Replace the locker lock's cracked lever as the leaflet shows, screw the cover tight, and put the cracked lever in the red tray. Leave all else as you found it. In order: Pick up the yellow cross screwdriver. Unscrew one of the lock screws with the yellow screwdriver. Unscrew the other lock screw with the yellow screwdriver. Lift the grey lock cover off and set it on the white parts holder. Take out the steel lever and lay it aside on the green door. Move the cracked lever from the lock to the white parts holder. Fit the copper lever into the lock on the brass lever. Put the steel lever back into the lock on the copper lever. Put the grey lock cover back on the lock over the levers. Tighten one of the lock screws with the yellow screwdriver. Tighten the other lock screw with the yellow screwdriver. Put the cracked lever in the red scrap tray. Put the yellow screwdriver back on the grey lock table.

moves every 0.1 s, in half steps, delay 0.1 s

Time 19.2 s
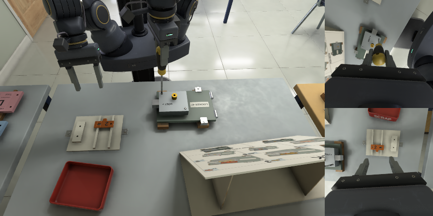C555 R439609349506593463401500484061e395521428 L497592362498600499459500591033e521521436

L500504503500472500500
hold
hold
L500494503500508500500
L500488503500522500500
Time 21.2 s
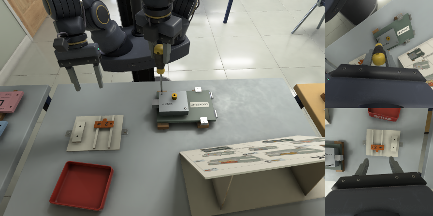C555 R439609349506593463401500484061e395521428 L496591361502600502576500435033e532526428

L499498504500620500500
L499498504500620500500
L501498506500620500500
L502500504502622501500
L502500504502624501500
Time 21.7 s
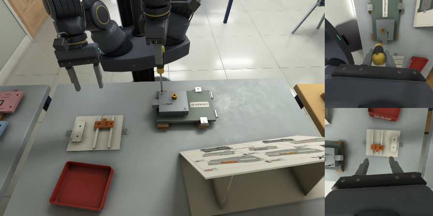C555 R439609349506593463401500484061e395521428 L496591361503600499478500402033e538528426

L502500504499622502500
L501500506499612502500
L502506504500574500500
L500514503500522500500
L500510500500456500500
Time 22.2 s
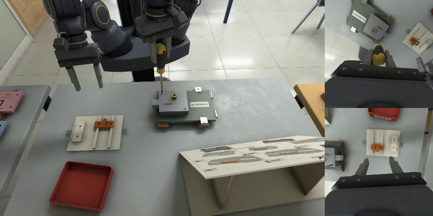C555 R440609349506593463401500484061e395521428 L496592362501600498411500454033e544531424

L499504502500406500500
L499504502500378500500
L499504502501374498500
L500504500501372498500
L500504500501374498500
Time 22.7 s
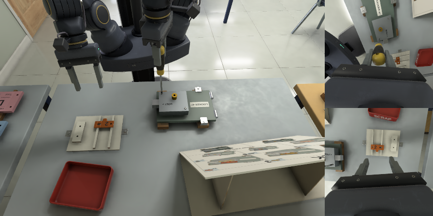C555 R439609349506593463401500484061e395521428 L496592361502600499479500402033e540529426

L502504501500376500500
L502504501500376500500
L502504501502372501500
L502504501502372501500
L503504502500374500500
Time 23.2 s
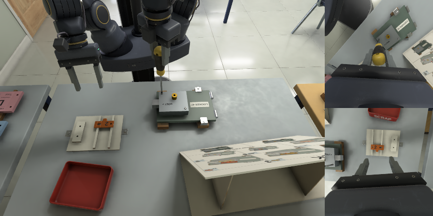C555 R439609349506593463401500484061e395521428 L496592361501600502577500437033e534526428

L503504502500372500500
L503504502502374501500
L503504502502374501500
L502504504500374500500
L501504506500374500500
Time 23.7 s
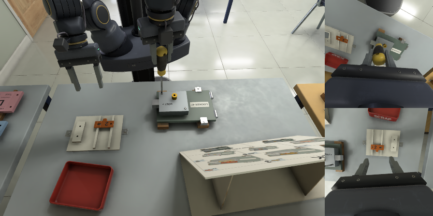C555 R440609349506593463401500484061e395521428 L497592361499600502591500541033e529524430

L499504504500372500500
L499504504500372500500
L499504504500372500500
L501504506500372500500
L499504504500372500500
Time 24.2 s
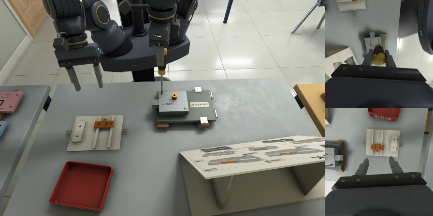C555 R439609349506593463401500484061e395521428 L497592361498600500504500600033e523522434

L499504504500380500500
L500504503500422500500
L500504503500468500500
hold
hold
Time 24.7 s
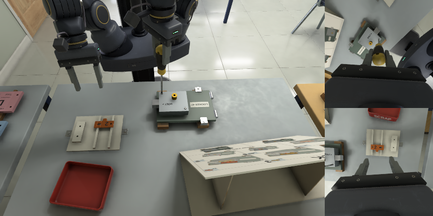C555 R439609349506593463401500484061e395521428 L497592362498600499440500580033e519521437

L500496503500506500500
L500488503500522500500
L502486501500560500500
L503492500499598502500
L503496500499618502500
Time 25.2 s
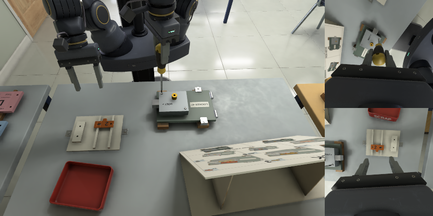C555 R439609349506593463401500484061e395521428 L497591361498600499465500594033e520521437

L500498500500622500500
L500498500500622500500
L500498500500620500500
L500498500502622501500
L497498500500624500500
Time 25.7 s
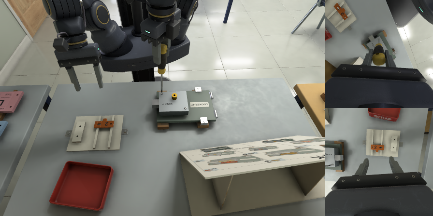C555 R439609349506593463401500484061e395521428 L497590361498600502567500574033e526523433

L499500502500620500500
L498500503500624500500
L498498503500622500500
L498498503500624500500
L499498504500620500500
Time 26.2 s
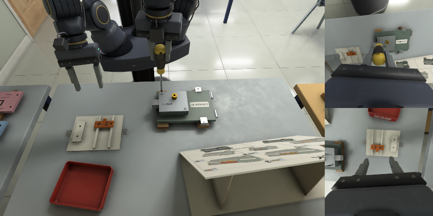C555 R439609349506593463401500484061e395521428 L496590361501600502596500474033e530525429

L499500504500620500500
L499498504500622500500
L500498503500624500500e528512488
L500498503502622501500
L502498504502622501500
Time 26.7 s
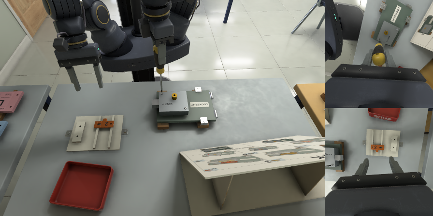C555 R439609349506593463401500484061e395521428 L496591361503600501521500402033e536527427

L501498506499620502500
L501498506499622502500
L502500504500624500500
L502500504500614500500
L502508504500574500500
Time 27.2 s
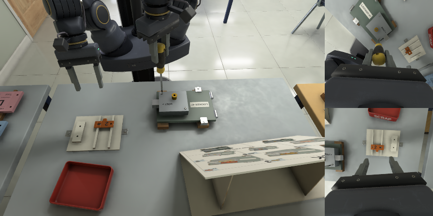C555 R439609349506593463401500484061e395521428 L496591362502600498423501436033e542530425

L500514503500520500500
L499512502500456500500
L499504502500406500500
L500504500500378500500
L500504500500372500500
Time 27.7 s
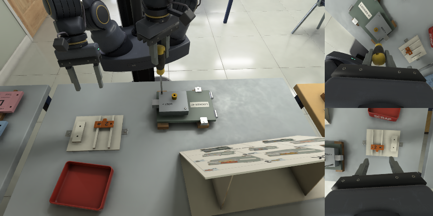C555 R439609349506593463401500484061e395521428 L496592362502600498430500429033e542530425

L500504500500374500500
L500504500500376500500
L500504500500374500500
L502504501500374500500
L502504501500372500500
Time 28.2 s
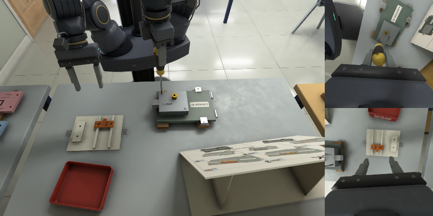C555 R439609349506593463401500484061e395521428 L496592361502600501543500410033e536527427

L503504500502372501500
L503504500502374501500
L503504502500372500500
L502504504500374500500
L502504504500372500500
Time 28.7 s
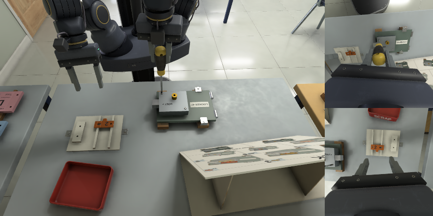C555 R439609349506593463401500484061e395521428 L496592361500600502600500498033e531525429

L502504504500372500500
L502504504500374500500
L502504504500374500500
L502504504500374500500
L501504506500376500500
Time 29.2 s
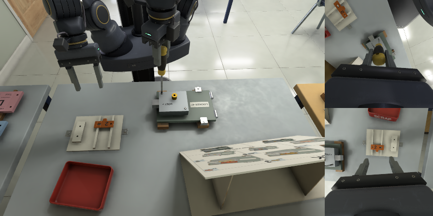C555 R439609349506593463401500484061e395521428 L497592361498600501546500589033e526523433

L499504504500372500500
L499504504500372500500
L499504504500382500500
L499504504500424500500
L500504503500468500500
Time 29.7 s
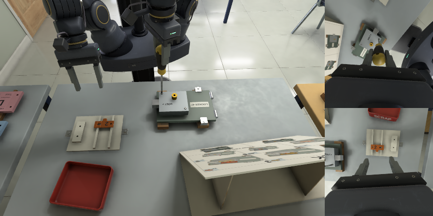C555 R439609349506593463401500484061e395521428 L497592362498600498445500584033e520521437

hold
hold
L500496503500506500500
L500488503500520500500
L502486501500560500500
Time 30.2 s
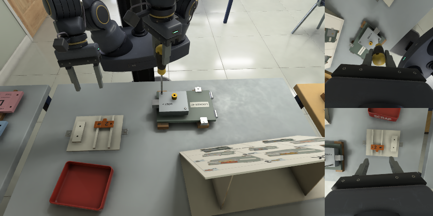C555 R439609349506593463401500484061e395521428 L497592362498600498443500582033e519521437

L502490501499598502500
L503496500500618500500
L500498500500620500500
L498500499502620501500
L500498500502620501500
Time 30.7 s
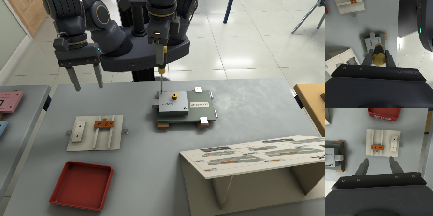C555 R439609349506593463401500484061e395521428 L497590361498600501530500595033e524522435

L500498500499622502500
L499498502499622502500
L499498502500624500500
L499500502500622500500
L499500502500622500500
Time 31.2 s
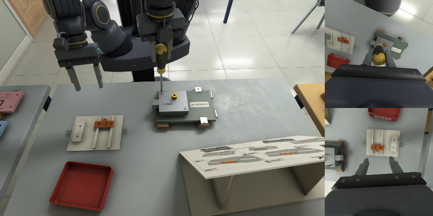C555 R439609349506593463401500484061e395521428 L496590361499600503598500517033e529524431

L499498504500622500500
L499498504500622500500
L499498504500624500500
L499498504500622500500
L499498504499620502500
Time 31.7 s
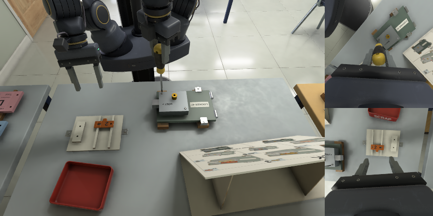C555 R439609349506593463401500484061e395521428 L496590361502600502560500420033e533526428

L499500504499620502500
L499498504500624500500
L501498506500624500500
L502498504500622500500e530514489
L503498502500624500500
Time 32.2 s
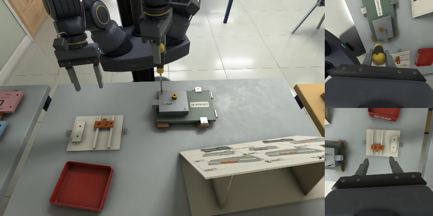C555 R439609349506593463401500484061e395521428 L496590362503600499457500410033e539528426

L503500502500614500500
L502508504500574500500
L499514504499520502500
L499512502500456500500
L500504500500406500500
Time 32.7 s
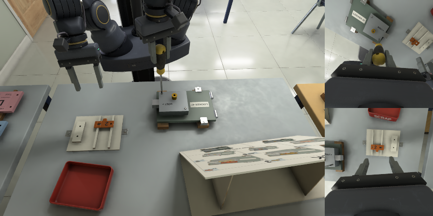C555 R440609349506593463401500484061e395521428 L496592362501600498412500453033e544531425

L500504500500378500500
L500504500500374500500
L500504500500374500500
L500504500501374498500
L500504500501374498500
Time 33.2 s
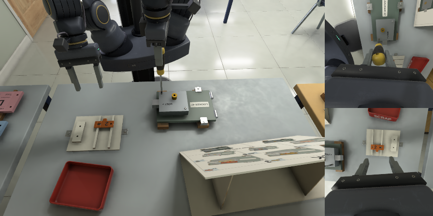C555 R439609349506593463401500484061e395521428 L496592361502600500500500400033e538528426

L502504501500374500500
L503504502500372500500
L503504502500374500500
L502504501502374501500
L502504501502374501500
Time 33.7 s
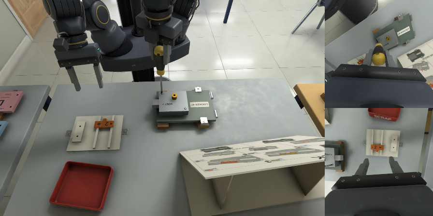C555 R439609349506593463401500484061e395521428 L496592361501600502590500456033e533526428

L503504502500374500500
L502504504500372500500
L502504504500376500500
L502504504502374501500
L502504504502374501500
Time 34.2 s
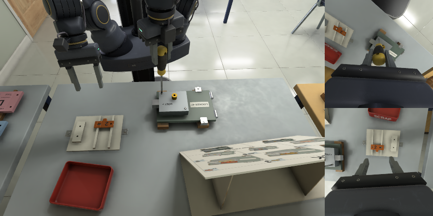C555 R439609349506593463401500484061e395521428 L497592361498600502580500560033e528523431

L501504506500372500500
L499504504500374500500
L499504504500374500500
L499504504500374500500
L499504504500380500500
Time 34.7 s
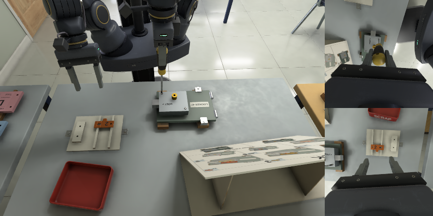C555 R439609349506593463401500484061e395521428 L497592361498600499481500598033e522521435

L499504504500422500500
L500504503
hold
hold
L500496503500506500500
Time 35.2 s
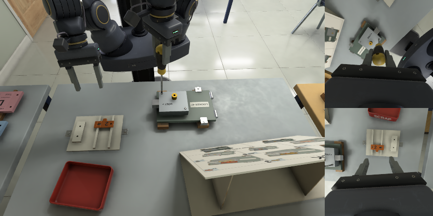C555 R439609349506593463401500484061e395521428 L497592362498600498441500581033e519521437

L500488503500520500500
L502486501500558500500
L502492501499596502500
L502496501500620500500
L500498500500622500500
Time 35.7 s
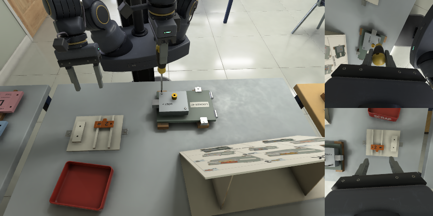C555 R439609349506593463401500484061e395521428 L497590361497600499487500599033e521521436

L498498499500620500500
L500498500502620501500
L500498500502622501500
L500498500499622502500
L499500502499624502500
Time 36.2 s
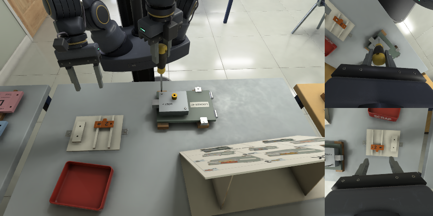C555 R439609349506593463401500484061e395521428 L496590361498600502581500558033e527523432

L498500503500624500500
L498498503500622500500
L499498502500622500500
L500498503500622500500
L499498504500622500500
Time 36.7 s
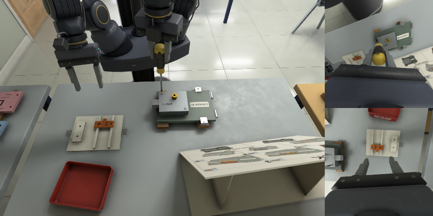C555 R439609349506593463401500484061e395521428 L496590361501600503593500463033e531525429

L499498504499624502500
L499500504500620500500
L501498506500622500500
L501498506500622500500
L502498504499624502500
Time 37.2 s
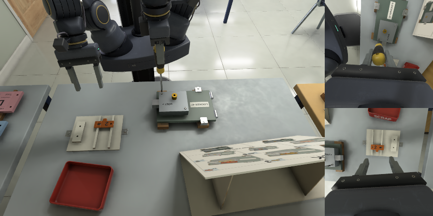C555 R439609349506593463401500484061e395521428 L496590361503600501511500401033e536527427

L502498504499624502500
L502498504500624500500
L502500504500614500500e527516487
L500508503500574500500
L500516503500522500500
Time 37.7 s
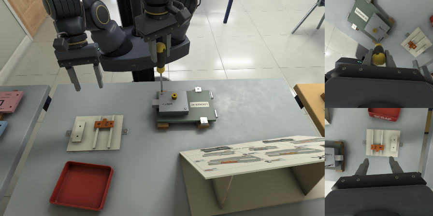C555 R439609349506593463401500484061e395521428 L496590362502600498413500450033e543530425

L499512502500456500500
L499504502500406500500
L500504500500380500500
L500504500500374500500
L500504500500372500500
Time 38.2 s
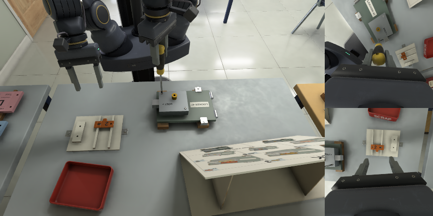C555 R439609349506593463401500484061e395521428 L496592361502600499456500410033e541529426

L500504500501372498500
L500504500501372498500
L502504501500374500500
L503504502500374500500
L503504502500372500500
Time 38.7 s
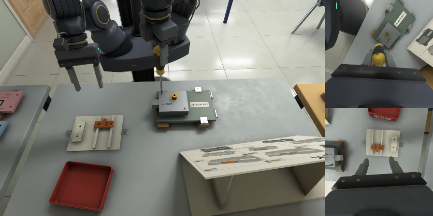C555 R439609349506593463401500484061e395521428 L496592361502600501561500421033e534527427

L502504501500372500500
L503504502502374501500
L503504502502374501500
L503504502500372500500
L502504504501376498500
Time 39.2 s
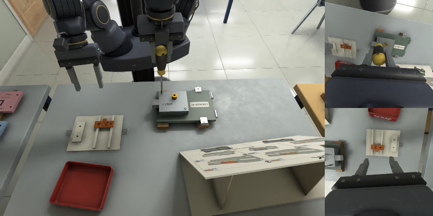C555 R440609349506593463401500484061e395521428 L496592361499600502598500520033e530524430

L502504504500374500500
L502504504500372500500
L501504506500372500500
L501504506500374500500
L501504506500372500500
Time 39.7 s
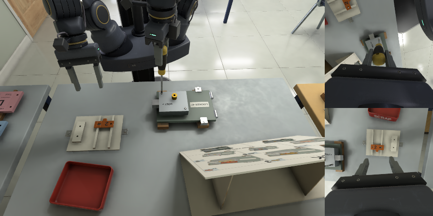C555 R439609349506593463401500484061e395521428 L497592361498600500526500597033e525522434

L499504504500372500500
L499504504500380500500
L500504503500424500500
L500504503500468500500
hold
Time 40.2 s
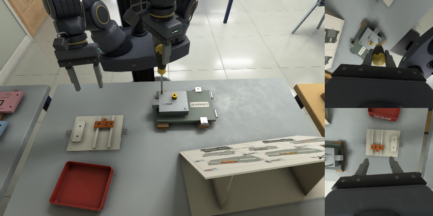C555 R439609349506593463401500484061e395521428 L497592362498600498443500582033e519521437

hold
L500496503500506500500
L500488503500520500500
L502486501500560500500
L502492501500598500500
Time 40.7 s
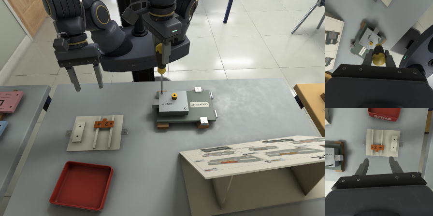C555 R439609349506593463401500484061e395521428 L497591362498600498450500587033e519521437

L503498500502616501500
L501498498500622503500
L500498500499622502500
L499498502500624500500
L499498502500622500500
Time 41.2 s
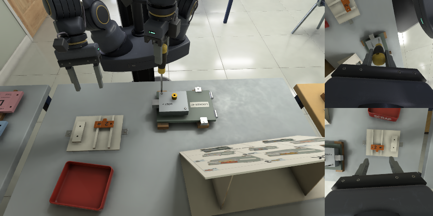C555 R439609349506593463401500484061e395521428 L497590361498600501550500587033e525522434

L500498500500622500500
L499498502500624500500
L499498502500620500500
L498500503500624500500
L498500503500622500500
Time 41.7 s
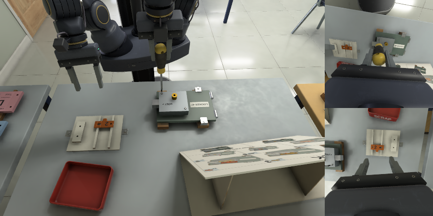C555 R439609349506593463401500484061e395521428 L496590361500600503600500507033e529524430

L498498503500622500500
L498498503502622501500
L500498503502622501500
L502498504499622502500
L501498506499620502500
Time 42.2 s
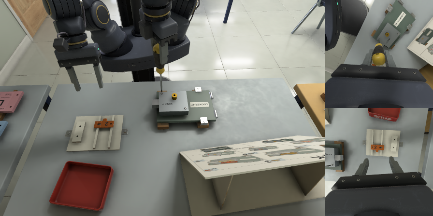C555 R439609349506593463401500484061e395521428 L496590361503600502542501409033e534526427

L501498506500624500500
L499498504500622500500
L502500504500624500500
L502498504499622502500
L502498504499614502500
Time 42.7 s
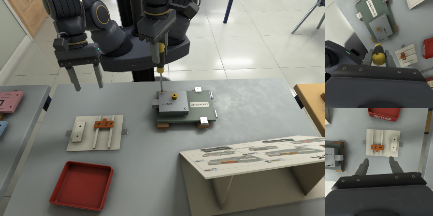C555 R439609349506593463401500484061e395521428 L496590361503600499448501415033e540528426

L502498504500574500500
hold
hold
hold
L499508502
L499514502499494502500
